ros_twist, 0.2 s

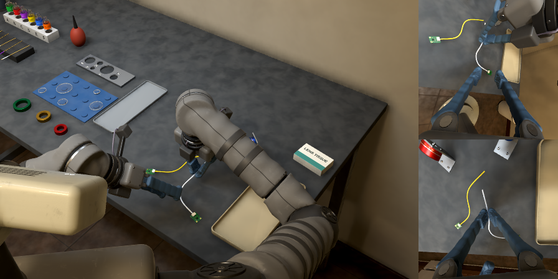R 579 -245 48, 23 -1 -97, -66 -73 -15, 0. L 482 -169 90, 20 -65 -73, -59 -68 44, 34. Camera -258 -198 968, 71 -7 -70, -11 -99 -2

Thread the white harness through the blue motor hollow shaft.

right_twist: {linear: {x: 0.046, y: -0.036, z: 0.006}, angular: {x: 0.21, y: -0.30, z: -0.57}}
right_gripper: {position: 0.000}
left_twist: {linear: {x: -0.005, y: 0.000, z: 0.002}, angular: {x: 0.00, y: 0.00, z: 0.00}}
left_gripper: {position: 0.040}
